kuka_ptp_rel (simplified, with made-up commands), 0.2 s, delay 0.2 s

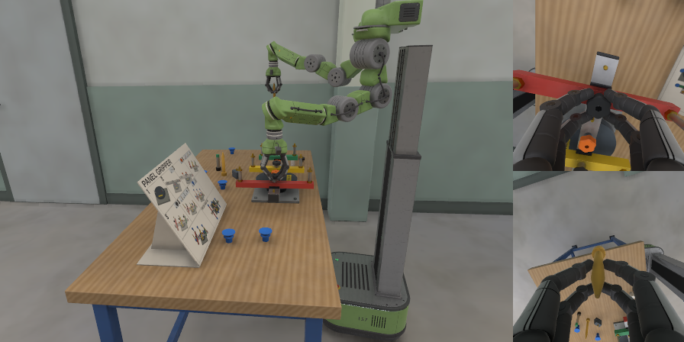R joints 26 49 54 10 121 147 -81, 603 -452 369, 0 0 -100, -100 7 0, 11, tips 19 -13 147, 18 14 147, -18 7 144, -18 -6 144. L joints 40 -17 81 36 136 125 -64, 407 470 143, 0 0 -100, 94 35 0, 14, tips 18 15 145, 18 -14 146, -18 -14 146, -18 14 146. Torso joints 841. Base. Camera 171 1609 572, 25 -91 -33, -97 -25 -2

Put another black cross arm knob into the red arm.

R: PTP_REL {A1 -0.01, A2 0.46, A3 0.10, A4 -0.44, A5 -0.22, A6 0.27, A7 -0.21}
R: GRIP(0.0)
L: PTP_REL {A1 -0.12, A2 0.00, A3 0.27, A4 0.14, A5 -0.60, A6 0.63, A7 -24.59}
L: GRIP(0.0)
L: SET_ring({ring_x 0.0, ring_y 1.0, ring_z 0.0})
SET_torso({t1 -3.1})
